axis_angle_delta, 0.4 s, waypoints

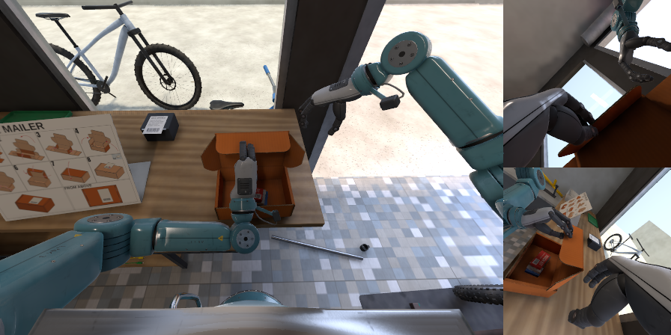R 537 -181 256, 0 0 -100, 42 91 0, 57, tips 15 11 125, 21 83 125, 4 83 126. L 485 12 223, 99 4 -14, -14 -1 -99, 0, tips 16 -39 124, 22 -53 125, 5 -53 125. Base. Head 0 52. Camera 130 0 595, 62 0 -79, 0 -100 0

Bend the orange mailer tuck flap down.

right position: 0.0 0.0 0.0; thumb: 0.0 0.0 0.0; index: 0.0 0.0 0.0; middle: 0.0 0.0 0.0
left position: 0.4 0.1 3.1; rotation: -0.05 1.00 0.02 16.3; thumb: 0.1 -1.5 -0.6; index: -0.1 1.0 -0.4; middle: 0.0 0.5 -0.2
base: 0.0 0.0 0.0
